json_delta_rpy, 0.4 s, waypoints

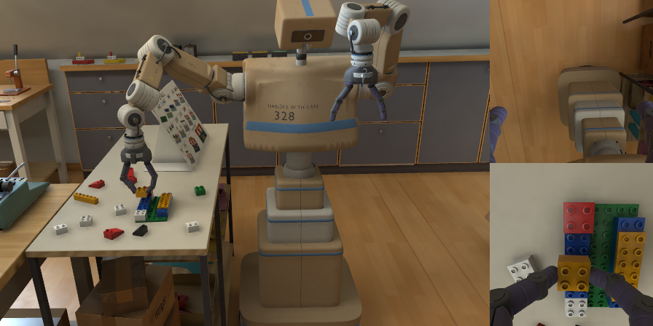R 385 -531 69, -1 0 -100, -1 100 0, 25, tips 0 -19 145, 0 23 146. L 389 129 292, 0 0 -100, 0 -100 0, 126, tips 0 75 146, 0 -74 147. Base. Camera 1656 -171 666, -93 -2 -38, -1 100 -3

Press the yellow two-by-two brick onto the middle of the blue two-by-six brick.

{"right": {"position": {"x": 9.7, "y": 7.7, "z": -11.3}, "rotation": {"roll": 0.0, "pitch": -0.6, "yaw": 2.1}, "grip": 0.08, "thumb": {"thumb_x": 0.0, "thumb_y": 22.9, "thumb_z": -10.0}, "index": {"index_x": 0.0, "index_y": -34.2, "index_z": -16.3}}, "left": {"position": {"x": -0.8, "y": -0.2, "z": 0.3}, "rotation": {"roll": 0.0, "pitch": 0.1, "yaw": 0.0}}, "base": {"forward": -0.1, "left": -0.1, "turn_left": 0.0}}
